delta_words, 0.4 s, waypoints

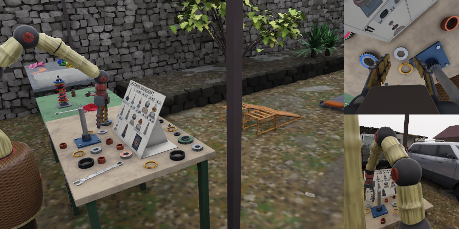R -467 605 1568, -16 99 1, -12 -1 -99, 73. Base. Camera 670, -3 35 94, 100 7 0

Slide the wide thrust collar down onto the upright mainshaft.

R down 46 tipaway 0 close 10
